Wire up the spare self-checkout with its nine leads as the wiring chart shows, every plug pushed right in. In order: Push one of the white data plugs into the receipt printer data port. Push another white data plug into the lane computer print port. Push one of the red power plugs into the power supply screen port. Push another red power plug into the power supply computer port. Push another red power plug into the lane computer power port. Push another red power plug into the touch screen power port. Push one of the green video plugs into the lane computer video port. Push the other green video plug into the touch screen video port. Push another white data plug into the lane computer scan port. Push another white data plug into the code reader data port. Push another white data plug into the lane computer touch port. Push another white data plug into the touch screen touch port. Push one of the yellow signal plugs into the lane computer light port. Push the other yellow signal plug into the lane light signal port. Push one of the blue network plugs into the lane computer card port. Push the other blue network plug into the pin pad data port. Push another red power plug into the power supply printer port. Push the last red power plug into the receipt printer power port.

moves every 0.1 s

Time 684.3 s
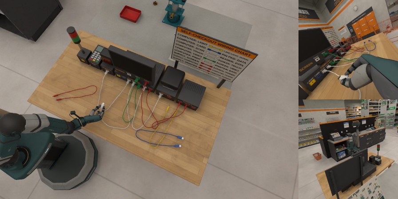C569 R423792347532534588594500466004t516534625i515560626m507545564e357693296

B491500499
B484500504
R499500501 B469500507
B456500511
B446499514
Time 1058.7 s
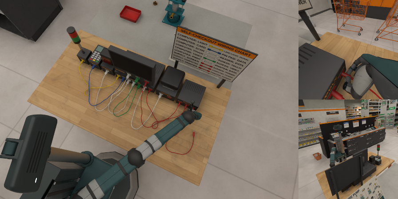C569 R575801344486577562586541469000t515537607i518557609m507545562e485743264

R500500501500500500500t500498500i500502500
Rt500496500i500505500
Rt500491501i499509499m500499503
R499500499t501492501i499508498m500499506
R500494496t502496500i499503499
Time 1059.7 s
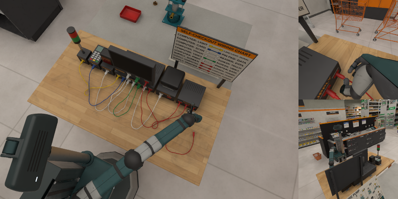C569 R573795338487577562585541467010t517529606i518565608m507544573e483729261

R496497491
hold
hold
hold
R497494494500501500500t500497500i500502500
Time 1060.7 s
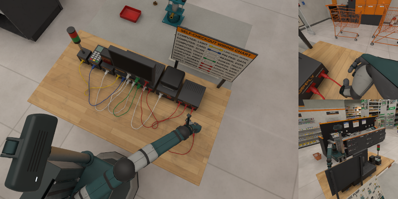C569 R570790319498576565589531467012t517528606i518566608m507544574e477708251

R500511449503500483500
R501516449502500483500
R501520453502501483500
R501520459501501485500
R501516469501501489500
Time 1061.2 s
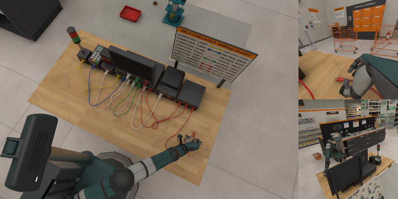C569 R571798296520571568594505467012t517528606i518567608m507544574e475701241

R502511478500501492500
R501506488500501496500
hold
hold
hold
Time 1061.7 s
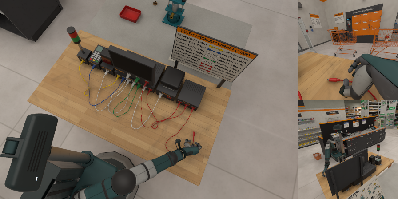C569 R572800292524570568594500466012t517528606i518567608m507544574e476701239

R503502506500499500500
R505505513
R507509520500498500500
R509511523500497500500
R507511519
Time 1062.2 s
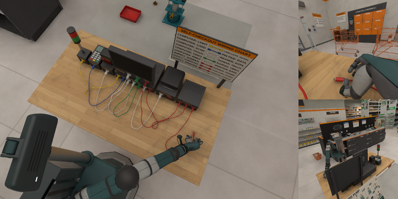C569 R575804300522570568595501469012t517528606i518567608m507544574e479706243

R505511513500498500500
R503511506
R501512502
R500512501
R499511500
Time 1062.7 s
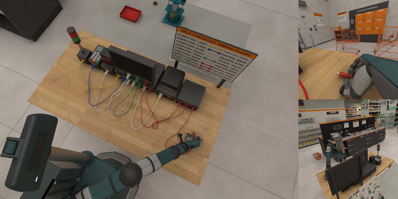C569 R576809303521569569596500471012t517528606i518566607m507544574e482712245

R500507500
hold
Rm499500500
Ri499501501
R499506500
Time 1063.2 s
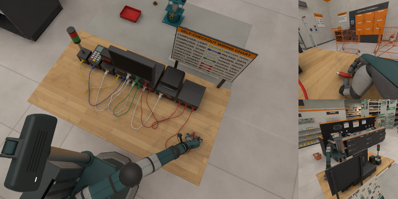C569 R576810303521570569596500471012t518528606i518566607m506543574e483712246

Rm500500501
hold
Rt498499501
Rt499502501i499499501
Rt499505501i500496501
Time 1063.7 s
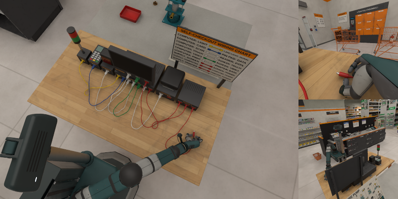C569 R576809303521569569596500471011t518528606i518566607m506543574e483712246

hold
Ri500495500
Ri500495500
Rt499502499i500495500
Rt499497500i500496501
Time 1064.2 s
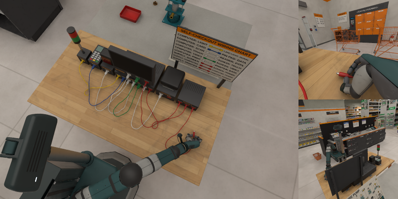C569 R576810303521569569596500471004t519533606i518559607m506543574e483712246

Ri501496501
Ri500496501
Ri500495500
Rt499500500i500499500
Rt500507497i501494497m500500499
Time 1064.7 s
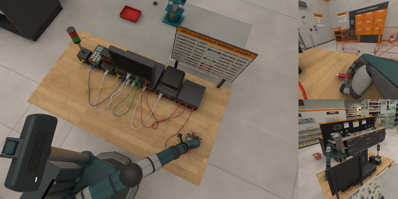C569 R576810303521569569596500471004t519531606i519555607m506543574e483712246

Rt500514494i502489493m500500497
Rt501517492i503485491
Rt501516492m500500497
Rt501517491i502484490m501500497
Ri503484490m501500497
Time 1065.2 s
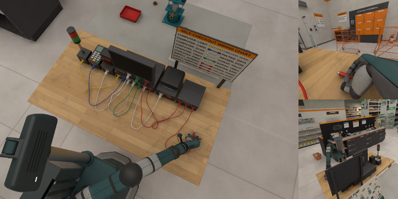C569 R576810303521569569596500471000t519534606i519555607m506543569e483712246

Rm500500497
hold
Rm500500497
hold
R499499500m500500497
R499490500
R494477505501500503500m500501498
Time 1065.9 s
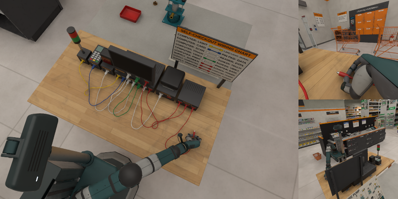C569 R576807303521570569596501471000t519534607i519555608m506544564e482711245

R485466512502500506500t500512493i503488492m500501498
R476464521503501509500t500508496i502491496
R470467528504501512500m500501499
R466471531503501514500
R464471532503501515500t500510494i501490493
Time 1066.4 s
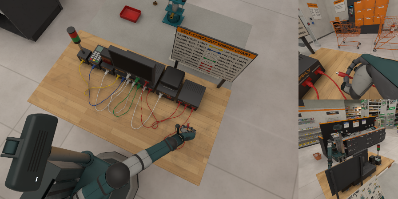C569 R562791315508569572593521470001t519534607i521555609m506545562e471699246

R462476534502501515500t500512493i501488492
R460485536502502515500t500513492i501486490
R460498537501502515500t501515491i502485490
R460510537500502515500t502516490i504484488
R460518536499502515500t501516490
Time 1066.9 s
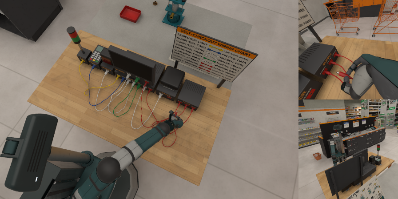C569 R542788333493567574583545467001t519534607i519554608m506545562e463696251

R461521536498502514500t501515492i503485490
R467520534498502512500t501513493i503487491
R476518531498502509500t501511494i503488492
R487516529498501506500t500510494i502489493
R498515527499500503500t500509495i502490494
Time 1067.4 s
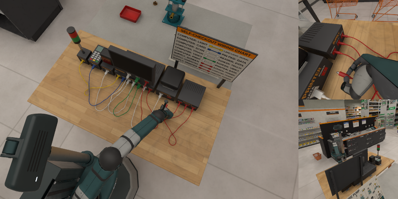C569 R529798349484568572573557463001t519534607i520555609m506545562e462703261

R505512524500499501500t500508496i502491495
R507510519t500510495i500489493
R505505512t501509495i499491493
Rt501510494i500489493
R500500501t501508495i500492494
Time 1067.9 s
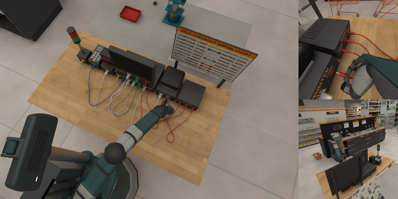C569 R531801356483568572573557463001t519534607i519554608m506545562e465711267

Rt501508496
Ri502492495
R500500499
hold
R501499500499499501500
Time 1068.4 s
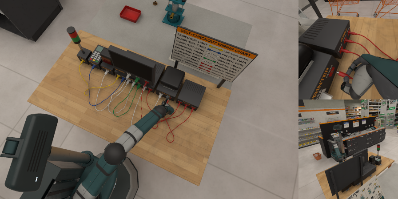C569 R531801356483568572573557463001t519534607i520555608m506545562e465711267

R501499502497499502500
R501499505495498503500
R501499506494497504500
R502499505494497503500
R501499504495497503500
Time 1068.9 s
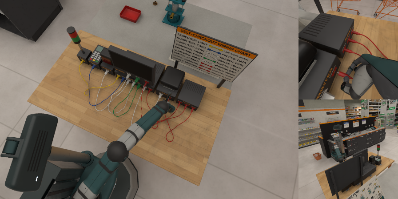C569 R532801358476573565572558461001t519534607i520555608m506545562e467716269

R501499503
R501499503
R501501502
hold
R500502501
